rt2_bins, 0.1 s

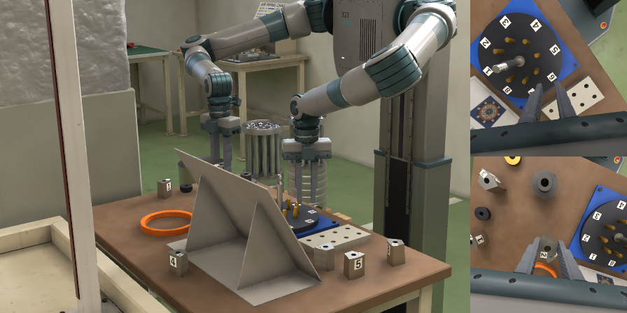R 530 -161 127, 0 0 -100, -20 98 0, 38. L 441 133 97, 0 0 -100, -86 52 0, 26. Base. Camera 1532 1496 725, -51 -81 -28, -84 54 -3

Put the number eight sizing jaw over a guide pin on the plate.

0 123 146 128 128 128 134 200 125 146 129 128 128 129 135 128 128 128
